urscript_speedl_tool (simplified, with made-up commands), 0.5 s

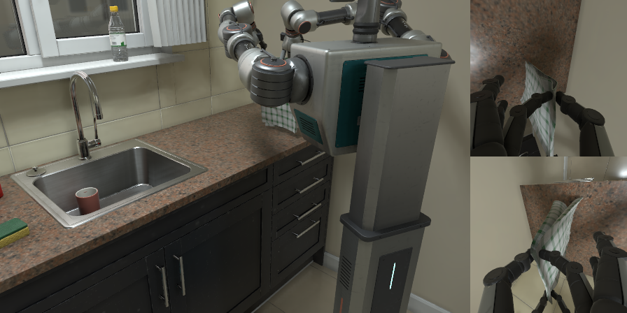R 243 246 1572, 13 85 51, -61 47 -64, 2, tips 0 -28 144, 23 78 145, 0 -9 142, -23 77 145. L 110 246 1701, 32 88 33, 62 -47 63, 1, tips 0 18 145, 23 -77 145, 0 0 146, -23 -77 145. Base. Camera 750, -1 39 92, 100 2 0

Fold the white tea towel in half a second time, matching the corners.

right: speedl(in_tool([0.000, -0.001, 0.001, 0.00, 0.00, 0.00]), a=5)
right: rq_move(255)
right: set_thumb([0.000, 0.000, 0.000])
right: set_index([0.000, 0.000, 0.000])
right: set_middle([0.000, 0.000, 0.000])
right: set_ring([0.000, 0.000, 0.000])
left: speedl(in_tool([0.000, 0.001, 0.001, -0.01, 0.00, -0.01]), a=5)
left: rq_move(255)
left: set_thumb([0.000, 0.000, 0.000])
left: set_index([0.000, 0.000, 0.000])
left: set_middle([0.000, 0.000, 0.000])
left: set_ring([0.000, 0.000, 0.000])
set_base([0.000, 0.000, 0.000])
